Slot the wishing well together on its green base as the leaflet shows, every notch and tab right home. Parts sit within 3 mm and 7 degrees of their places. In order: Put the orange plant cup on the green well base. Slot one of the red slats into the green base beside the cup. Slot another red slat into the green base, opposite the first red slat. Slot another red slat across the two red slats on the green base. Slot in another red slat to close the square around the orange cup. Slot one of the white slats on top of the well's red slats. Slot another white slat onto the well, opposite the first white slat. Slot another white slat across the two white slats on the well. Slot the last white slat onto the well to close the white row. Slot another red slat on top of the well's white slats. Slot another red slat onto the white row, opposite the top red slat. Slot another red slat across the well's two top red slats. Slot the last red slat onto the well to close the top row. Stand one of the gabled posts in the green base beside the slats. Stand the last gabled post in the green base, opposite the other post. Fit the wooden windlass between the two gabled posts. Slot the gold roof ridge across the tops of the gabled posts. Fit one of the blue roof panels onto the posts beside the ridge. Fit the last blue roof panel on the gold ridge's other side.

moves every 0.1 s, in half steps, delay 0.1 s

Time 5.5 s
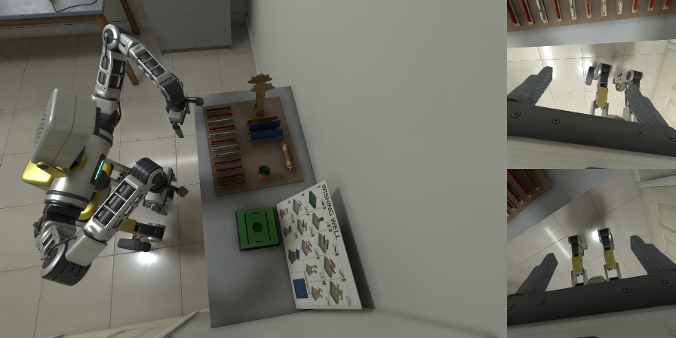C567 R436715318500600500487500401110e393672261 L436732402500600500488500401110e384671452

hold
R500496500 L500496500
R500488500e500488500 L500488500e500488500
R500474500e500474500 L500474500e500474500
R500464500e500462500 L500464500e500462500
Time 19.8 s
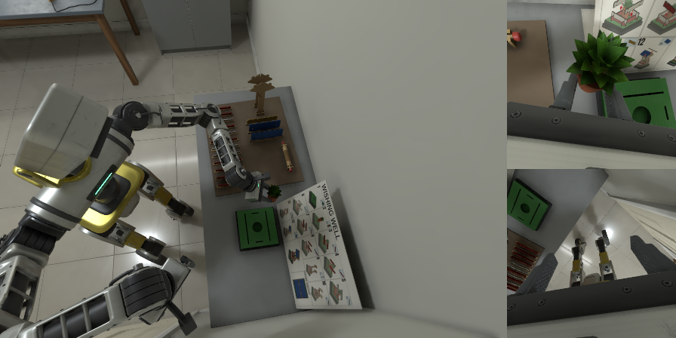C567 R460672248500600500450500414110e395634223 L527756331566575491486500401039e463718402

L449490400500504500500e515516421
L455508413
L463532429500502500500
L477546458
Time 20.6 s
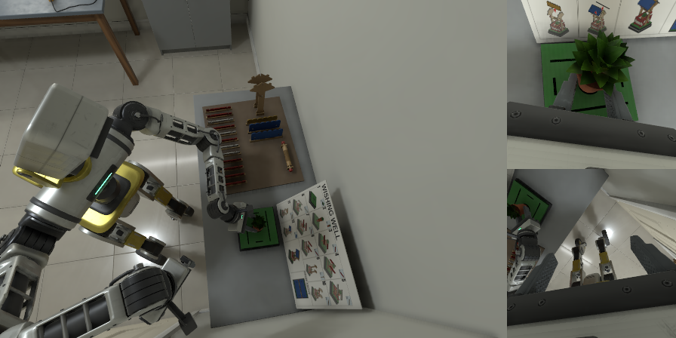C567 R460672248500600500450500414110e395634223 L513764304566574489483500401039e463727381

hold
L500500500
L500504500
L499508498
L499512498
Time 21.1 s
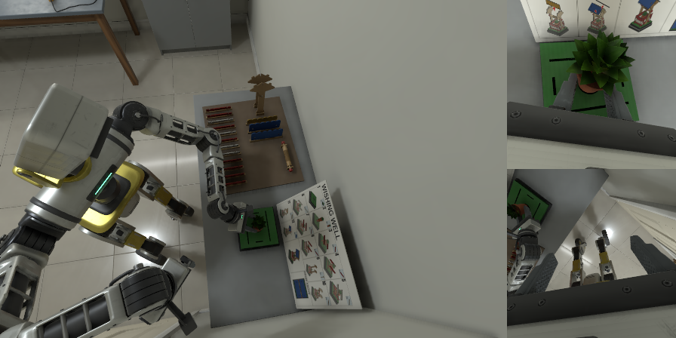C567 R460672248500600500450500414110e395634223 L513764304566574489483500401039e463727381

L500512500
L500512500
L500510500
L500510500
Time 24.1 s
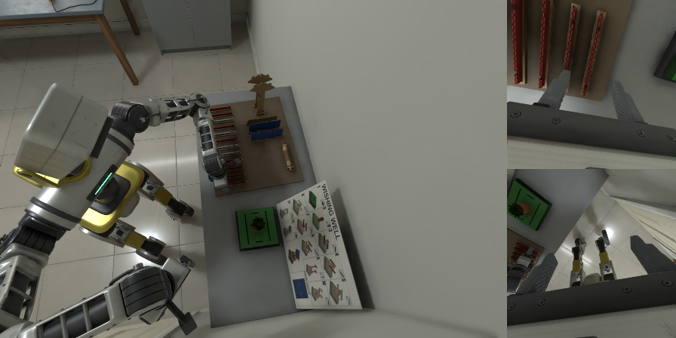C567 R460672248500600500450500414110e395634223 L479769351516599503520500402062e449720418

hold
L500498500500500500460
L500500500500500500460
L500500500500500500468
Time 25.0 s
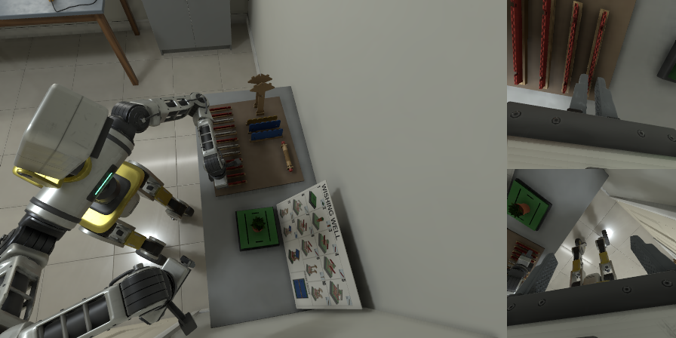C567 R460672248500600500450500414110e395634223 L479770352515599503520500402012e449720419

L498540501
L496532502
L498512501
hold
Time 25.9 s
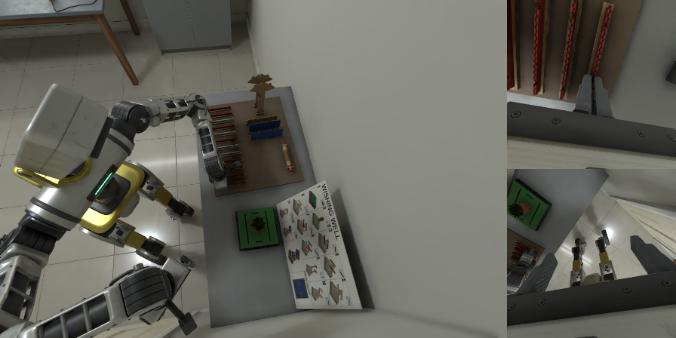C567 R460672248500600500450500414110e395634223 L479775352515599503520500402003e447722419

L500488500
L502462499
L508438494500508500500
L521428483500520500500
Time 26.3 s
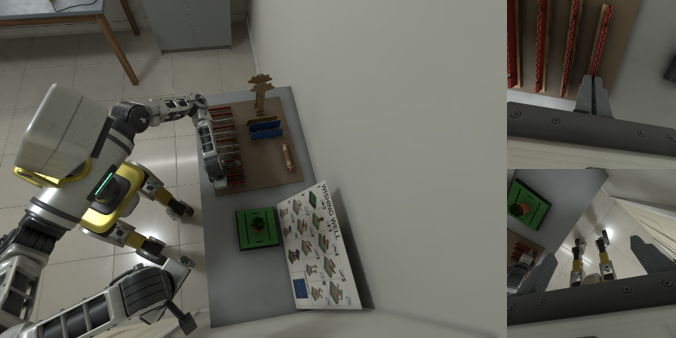C567 R460672248500600500450500414110e395634223 L479772352515599503520499402003e448721419

L531434473500530500500
L536452469500536500500
L538468468500538500500
L538478468500538500500
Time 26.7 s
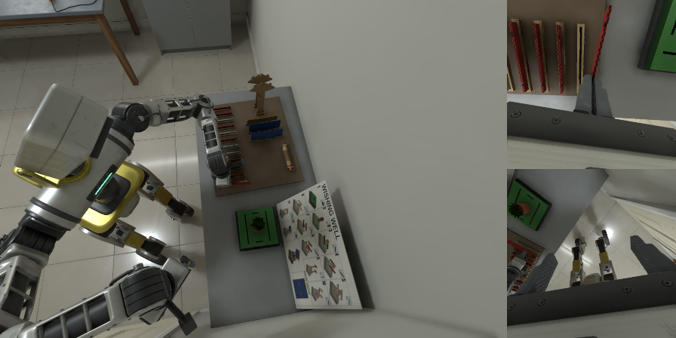C567 R460672248500600500450500414110e395634223 L485758347516599499500499400003e455718415

L537480466499538498500
L537480466499538498500
L538480468499538498500
L536480469499538498500
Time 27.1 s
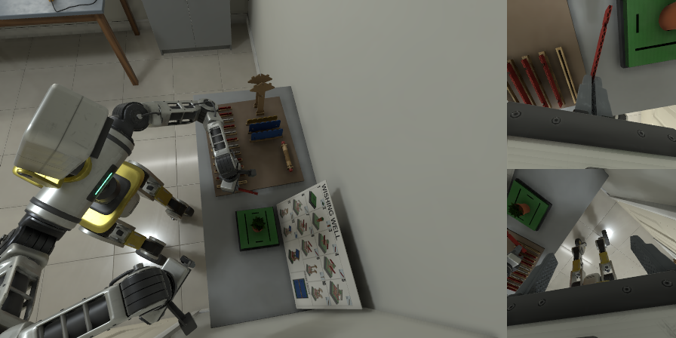C567 R460672248500600500450500414110e395634223 L493754340515599495472499404003e460717408

L536480469499536498500
L538480468500536500500
L538480468500538500500
L536478469499538498500
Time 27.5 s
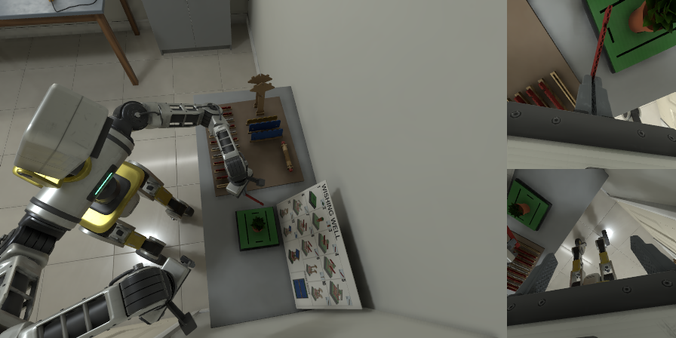C567 R460672248500600500450500414110e395634223 L501749333514599491447499415003e465715402

L536478469499538498500
L535480467499538498500
L535480467499538498500
L538480468499538498500
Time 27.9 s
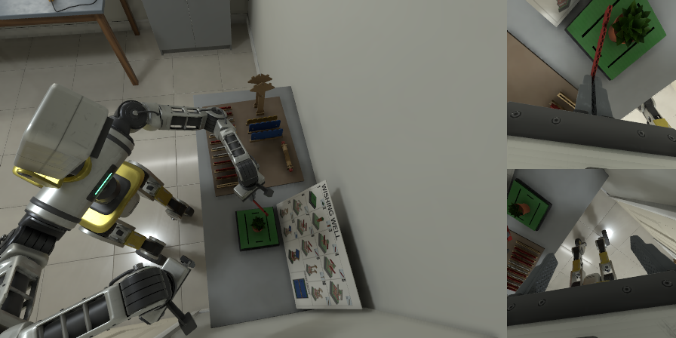C567 R460672248500600500450500414110e395634223 L508745326511599487425499434003e470712395

L538480468500538500500
L536480469500536500500
L536482469499536498500
L536488469499538498500
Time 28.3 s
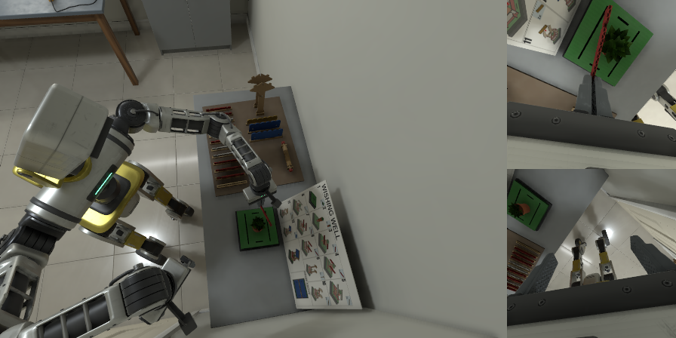C567 R460672248500600500450500414110e395634223 L516741319507599484409499457003e475707386

L532506471499536498500
L526532476499528498500
L519554484499520498500
L510566493
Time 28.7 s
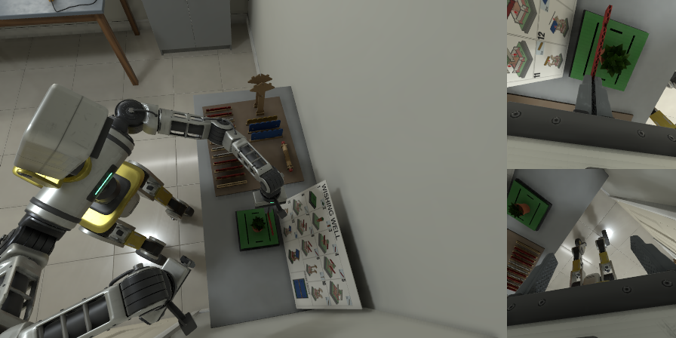C567 R460672248500600500450500414110e395634223 L523742313503598482402499482003e477704377

L502570499
L498572501
L500568500
L500558500
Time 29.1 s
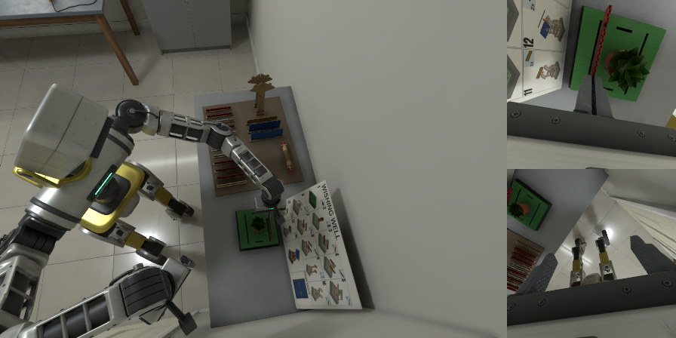C567 R460672248500600500450500414110e395634223 L524757313502598482401500486003e475710376

L500542500
L501520502
hold
hold
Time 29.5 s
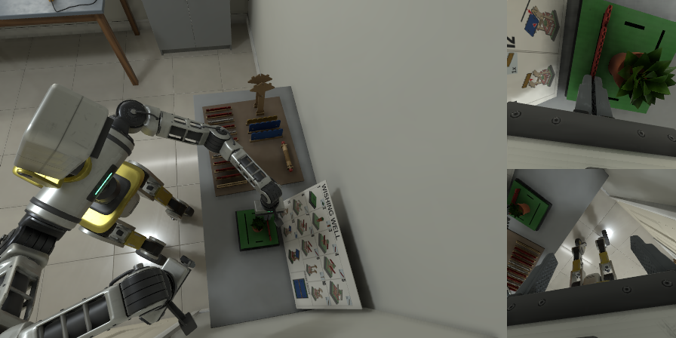C567 R460672248500600500450500414110e395634223 L524766312503598482401500486003e473713375

hold
L500502500
L499506498501500502500
L499510498
L502506499
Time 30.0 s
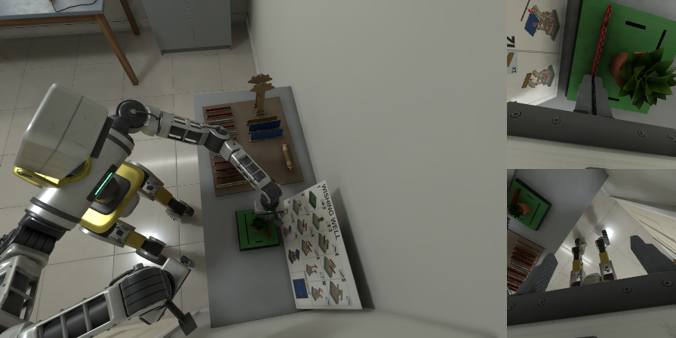C567 R460672248500600500450500414110e395634223 L524767312502598482401500486003e473713374

L501504502
L499502503
L499502503
L500504500503500501500
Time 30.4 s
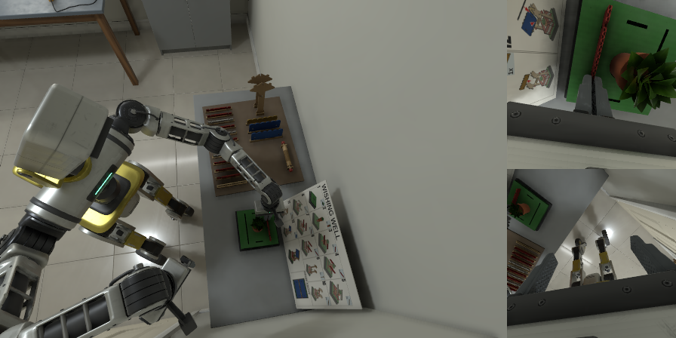C567 R460672248500600500450500414110e395634223 L524768313502598482401499486003e473713374

L500508500505500502500
L500510500
L500512500
L500510500
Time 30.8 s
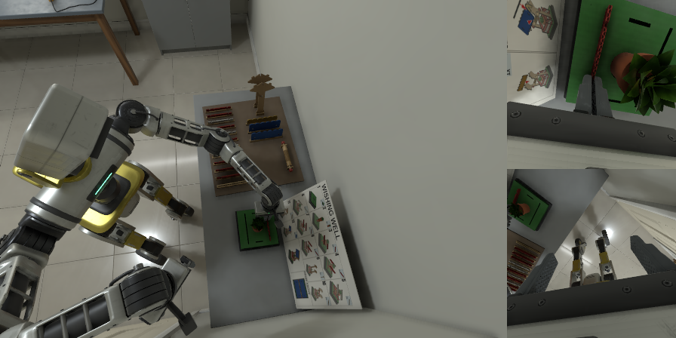C567 R460672248500600500450500414110e395634223 L525769313501599485401499486003e473713372

L500506500
hold
hold
hold
L500502500502500499510
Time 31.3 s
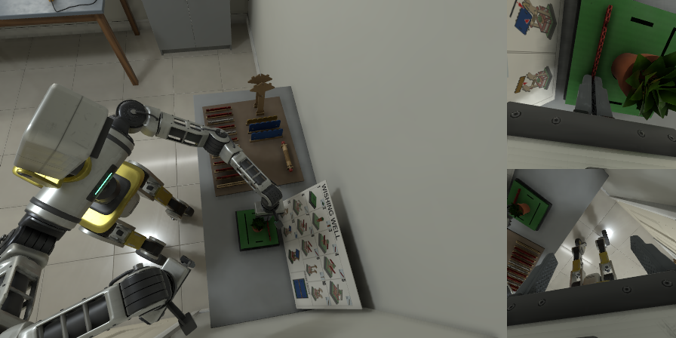C567 R460672248500600500450500414110e395634223 L525770313501599485401499486003e473713372

hold
L499496498
L500472500
L500444500
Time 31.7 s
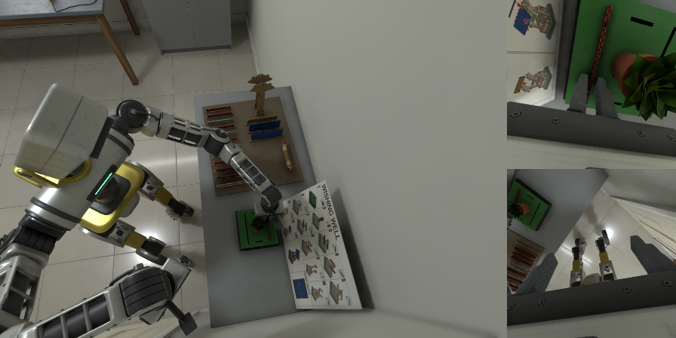C567 R460672248500600500450500414110e395634223 L524770313501599485401499486013e473713372

L500416500e516466514
L496400504498496501500
L484416517500484500500
L471448532501470502500
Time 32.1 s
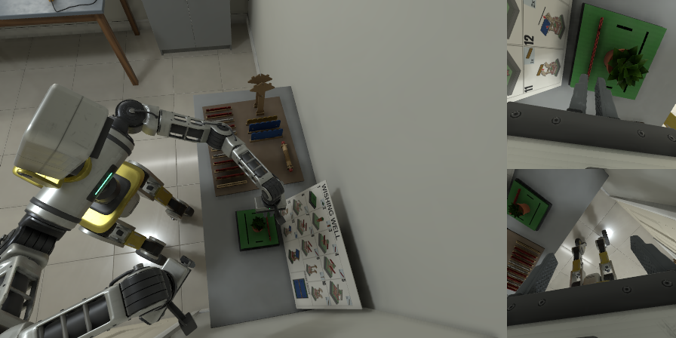C567 R460672248500600500450500414110e395634223 L524752313502599485401500483013e476708375

L463478538501462502500
L460500542500462500500
L460510540500462500500
L461512539501460502500
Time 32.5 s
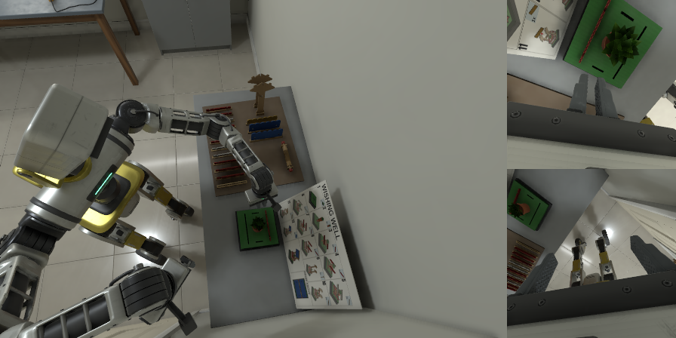C567 R460672248500600500450500414110e395634223 L516748322507599486409500458013e474709386

L461514539501460502500
L462514541500462500500
L462514541500462500500
L460514540500462500500
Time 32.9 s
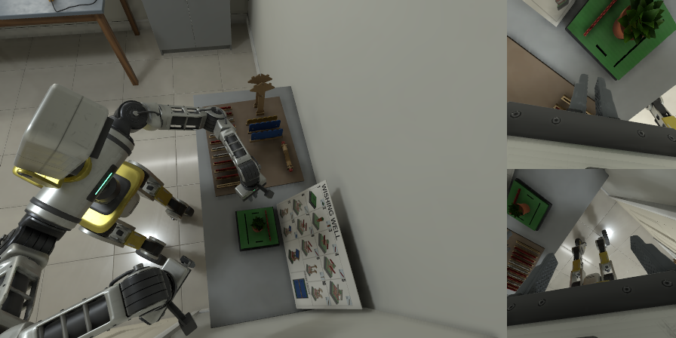C567 R460672248500600500450500414110e395634223 L507750330510599489426500433013e469713397

L460512540501462502500
L462512541501460502500
L462512541500460500500
L460514540500462500500
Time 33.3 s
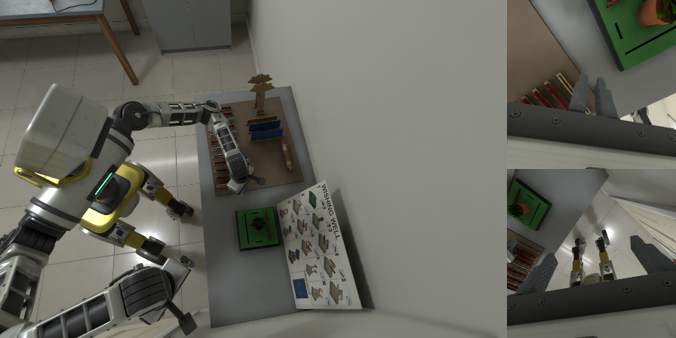C567 R460672248500600500450500414110e395634223 L499753339513599492448500414013e463715406

L460512540500462500500
L460512540500462500500
L462512541500460500500
L460514542501460502500
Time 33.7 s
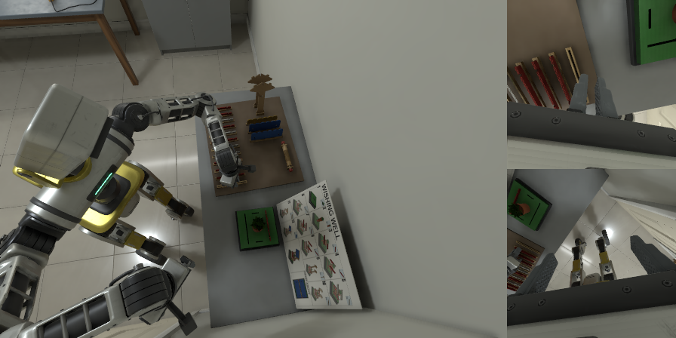C567 R460672248500600500450500414110e395634223 L490756347515599496474500403013e457715415

L460514540501462502500e475484539
L460516540500462500500
L460528540500462500500
L461542539500464500500
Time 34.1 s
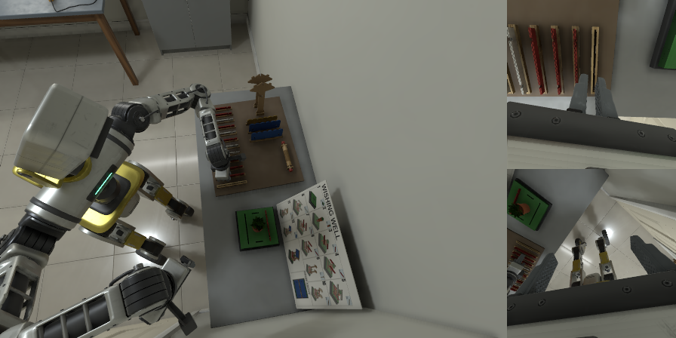C567 R460672248500600500450500414110e395634223 L482759356516599501503500400013e451712423

L474552528500474500500
L485552514501486502500
L494534505501494502500
hold
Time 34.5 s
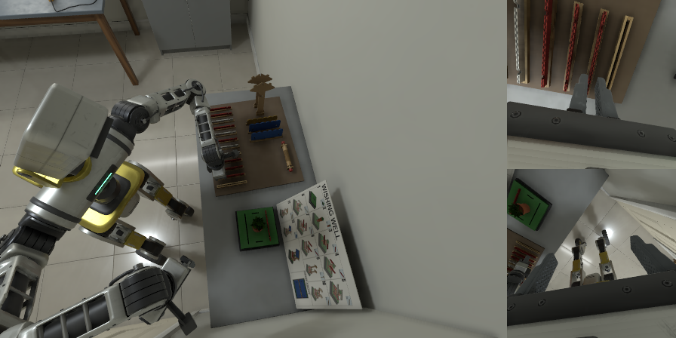C567 R460672248500600500450500414110e395634223 L476769361515599503520500402013e446712428

hold
hold
L500520500
L500538500
L499532498
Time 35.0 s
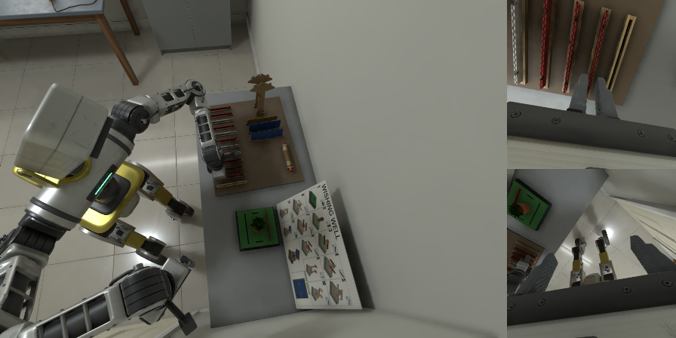C567 R460672248500600500450500414110e395634223 L477771361515599503520500402013e445713428

hold
hold
hold
L501500502499500498487
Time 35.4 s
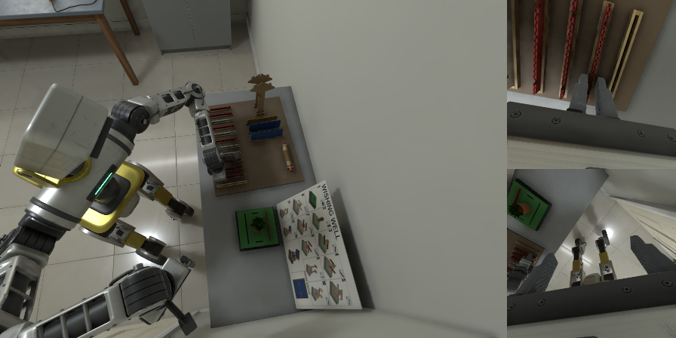C567 R460672248500600500450500414110e395634223 L476775361515599503520500402013e444714427

hold
L500500500500500500500
hold
L500484500
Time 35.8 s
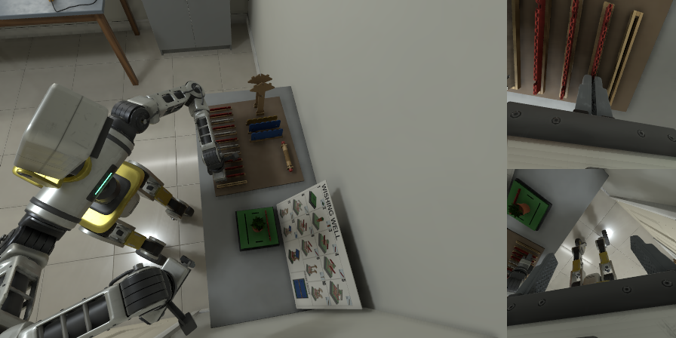C567 R460672248500600500450500414110e395634223 L477775361515599503520500402003e444714427

L500456500
L504428494500504500500
L506410486500512500500
L513414476500522500500
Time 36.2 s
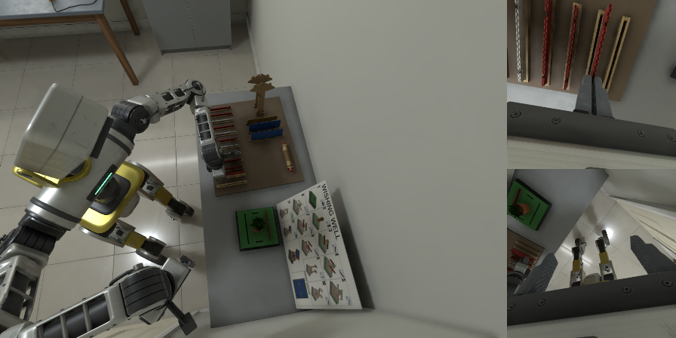C567 R460672248500600500450500414110e395634223 L477764360515599503518500402003e446711428

L519438466500532500500
L522462458500538500500
L521478456500538500500
L523482455500538500500
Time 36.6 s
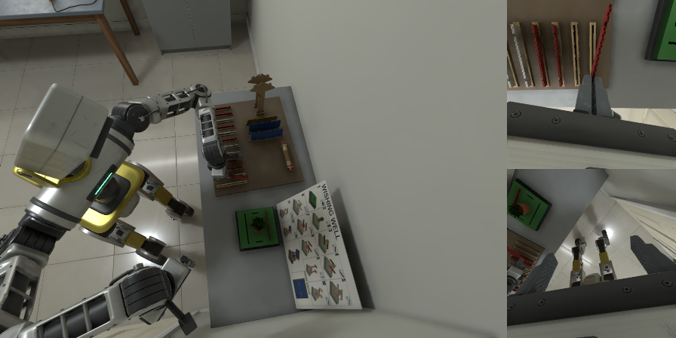C567 R460672248500600500450500414110e395634223 L481752353516599499494500400003e452711423

L521484456500540500500
L521484456499540498500
L521486456499538498500
L523484457499538498500
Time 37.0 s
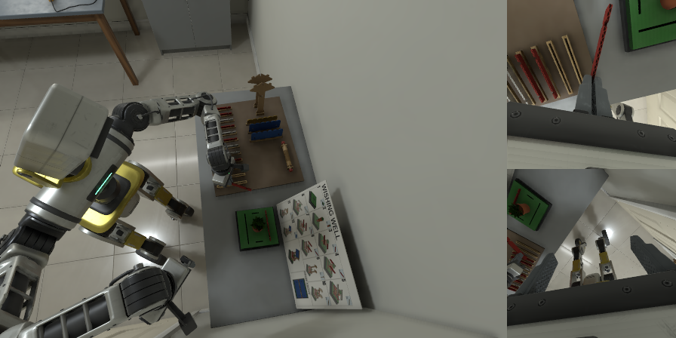C567 R460672248500600500450500414110e395634223 L485749343515599494465500406003e458714414

L522484458499538498500
L521484456497538499500
L521486456498538501500
L521484456500540500500
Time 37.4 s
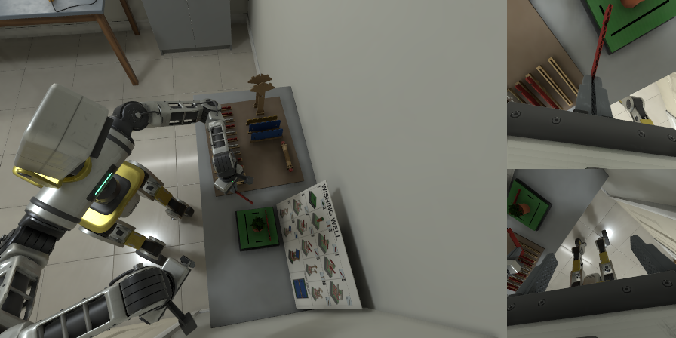C567 R460672248500600500450500414110e395634223 L490745334513599489440499420003e463714407

L521484456499540498500
L519484457499538498500
L520484459499538498500
L522484458499538498500
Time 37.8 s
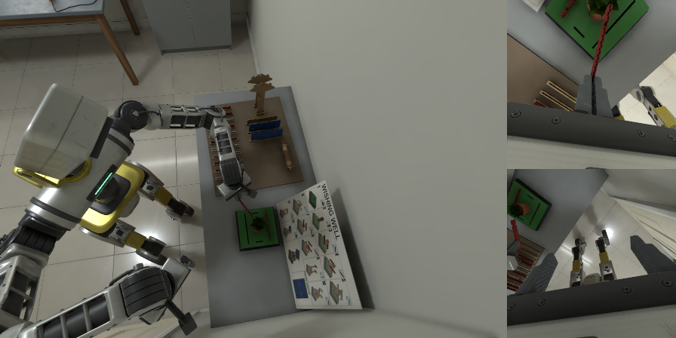C567 R460672248500600500450500414110e395634223 L494742325510599486420500440003e468713398

L521484456500538500500
L519488457500538500500
L520494459499540498500
L519510462499536498500
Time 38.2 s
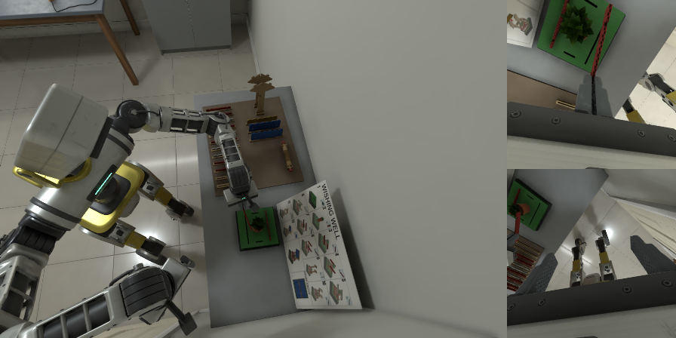C567 R460672248500600500450500414110e395634223 L499739316506599484406500466003e472710389

L516532465500532500500
L513552476499522498500
L506566490499510498500
L501572497
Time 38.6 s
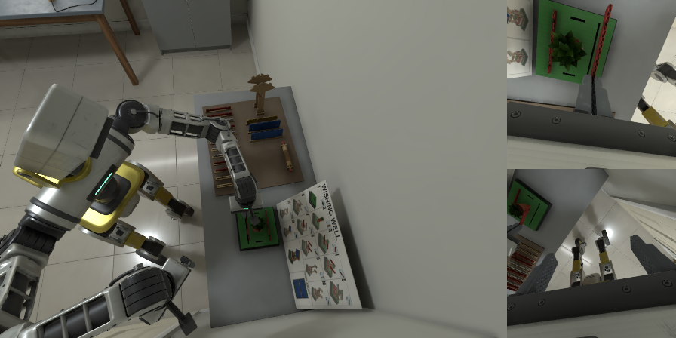C567 R460672248500600500450500414110e395634223 L502747310503598483401500486003e473711383

L498574501
L498570501
L500560500
L500542500
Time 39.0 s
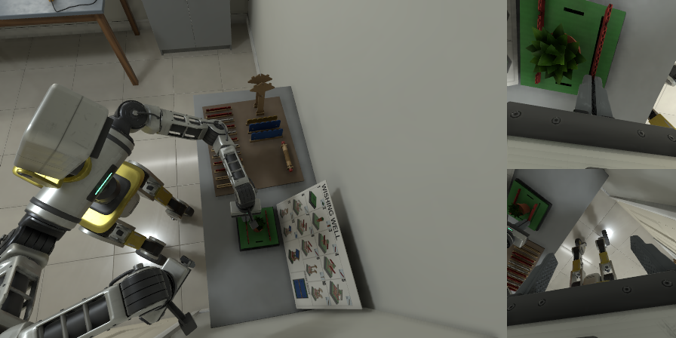C567 R460672248500600500450500414110e395634223 L502762309503598483401500486003e470717384

L501520502
hold
hold
hold
L500502500501500502500
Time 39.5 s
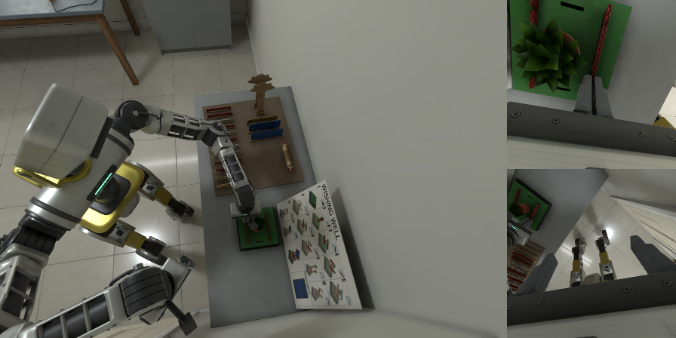C567 R460672248500600500450500414110e395634223 L502766310503598482401500486003e469719384

L499506498500500504500
L501508497
hold
L501502502
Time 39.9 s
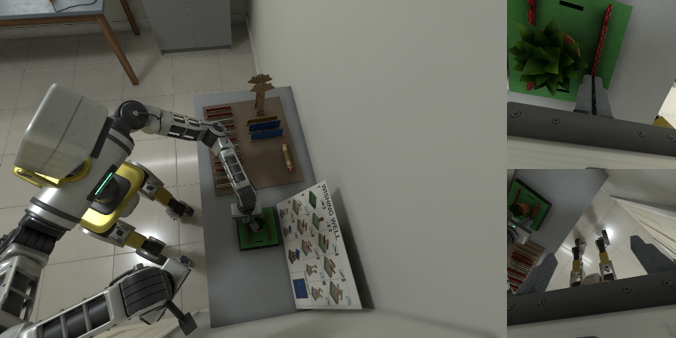C567 R460672248500600500450500414110e395634223 L502768309501598482401498486003e469719383

L499502503
L499504503502500499500
L500506500504500500500
L500508500
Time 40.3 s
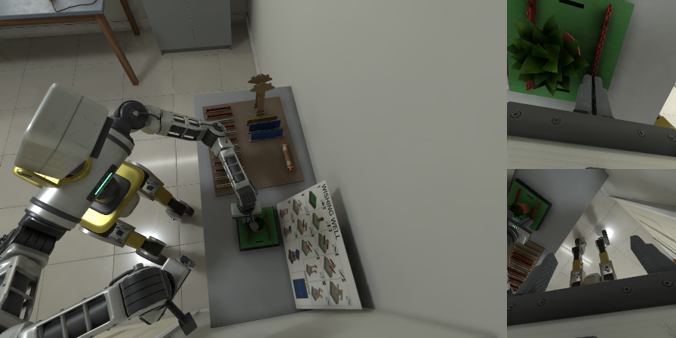C567 R460672248500600500450500414110e395634223 L502768310501599483401499486003e469719383

L500510500503500501500
L500512500
L499510498
hold
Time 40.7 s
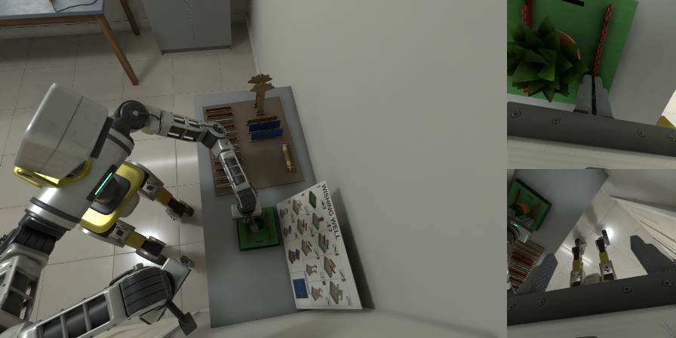C567 R460672248500600500450500414110e395634223 L502770310501599485401499486003e469719382

hold
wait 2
L500502500500500500510
hold
hold
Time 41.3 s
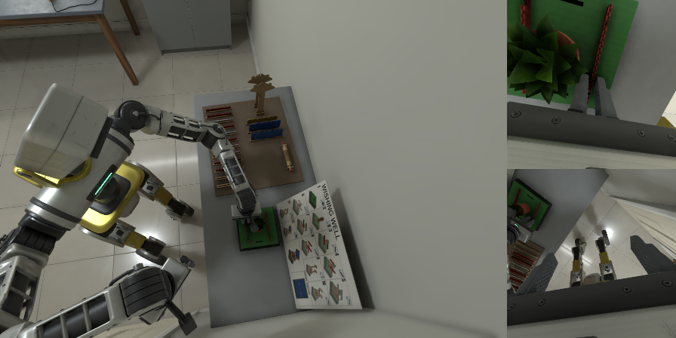C567 R460672248500600500450500414110e395634223 L502771309501599485401499486013e469720382

hold
L501484502
L499458503500498500500
L494442514500488500500
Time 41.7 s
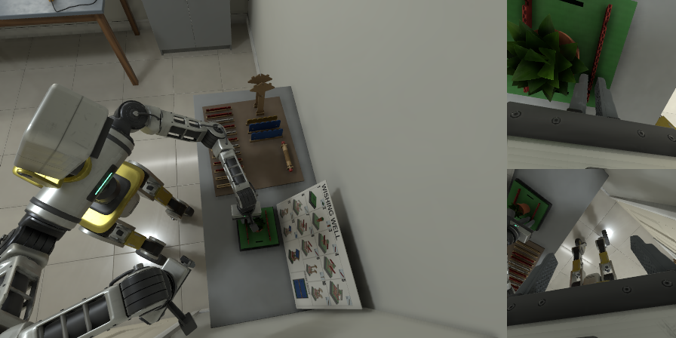C567 R460672248500600500450500414110e395634223 L502768310501599485401499486013e469719382

L486444531500474500500
L480460546500466500500
L477482549501462502500e490496552
L478496551501462502500
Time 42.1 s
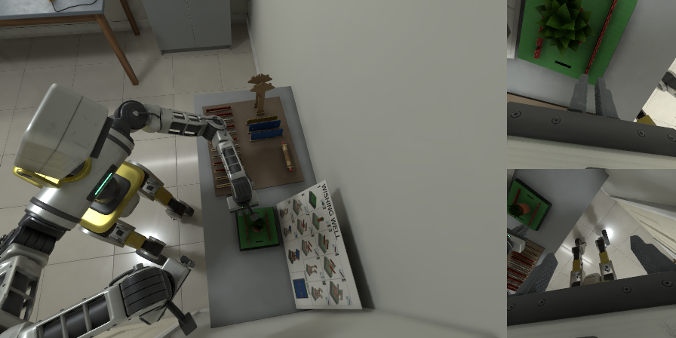C567 R460672248500600500450500414110e395634223 L499758317504599485406499467013e469717389

L480500550500462500500
L477502549500462500500
L477502549500460500500
L480502550500460500500
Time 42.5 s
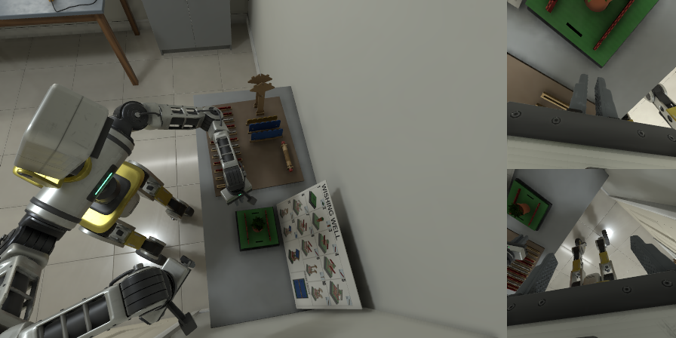C567 R460672248500600500450500414110e395634223 L494758328508599487419499441013e465717400

L478502551501462502500
L477502549501462502500
L477502549502462499500
L478502551502462499500
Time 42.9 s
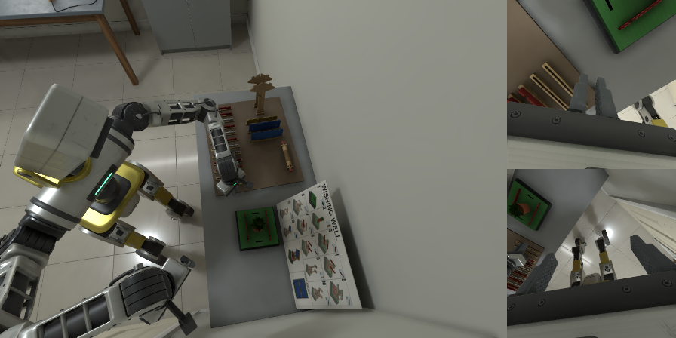C567 R460672248500600500450500414110e395634223 L489758338511599490440499420013e460717410

L478502551500462500500
L478504551500462500500
L478502551500462500500
L476502550501460502500
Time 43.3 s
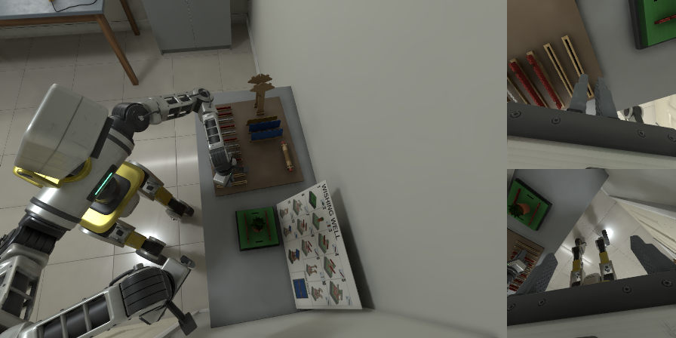C567 R460672248500600500450500414110e395634223 L485759349515599494465499406013e454714419

L476502550501460502500
L477502549500462500500
L478504551500462500500
L476512552500462500500
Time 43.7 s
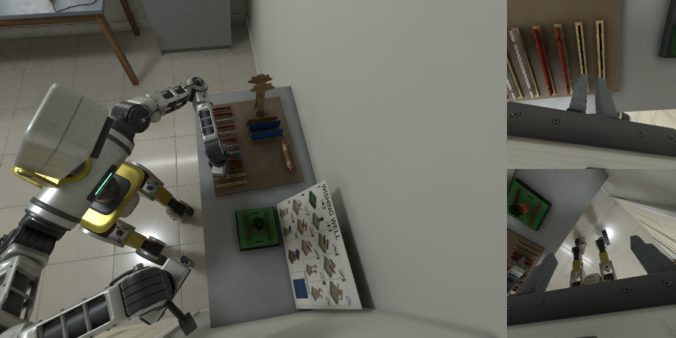C567 R460672248500600500450500414110e395634223 L480759360515599498493499400013e449707428

L476526552500462500500
L480540541500470500500
L490548525500482500500
L495540512500490500500
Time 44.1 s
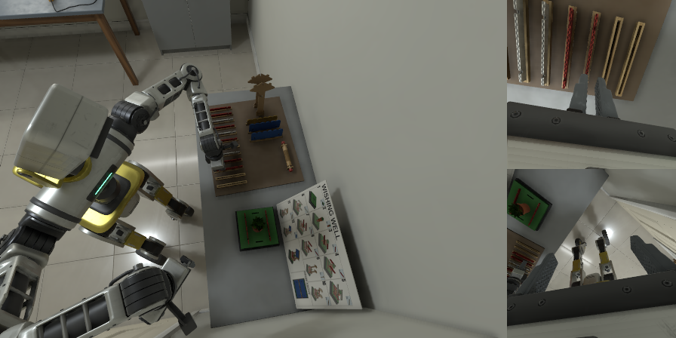C567 R460672248500600500450500414110e395634223 L475766370515599502518499402013e443699435

L497520504
hold
hold
L500522500503502501500
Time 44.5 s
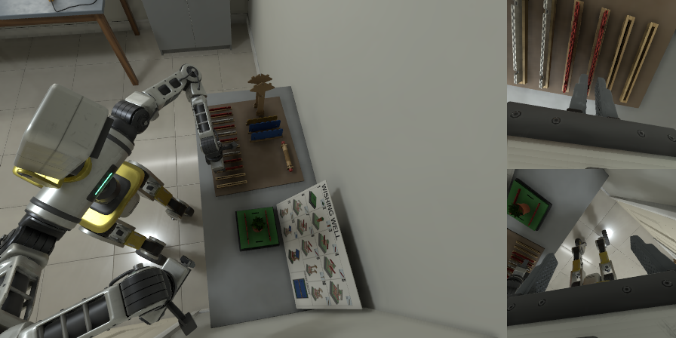C567 R460672248500600500450500414110e395634223 L475770370516599502520499402013e442700435

L500540500
L500530500
L500510500
hold
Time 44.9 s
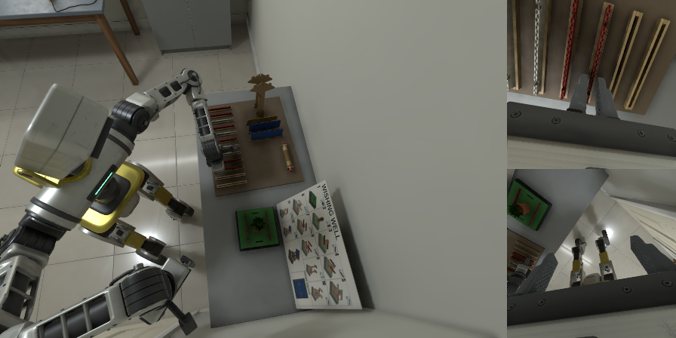C567 R460672248500600500450500414110e395634223 L475775371515599503520500402013e442704434

hold
L500500500500500500487
hold
hold
hold
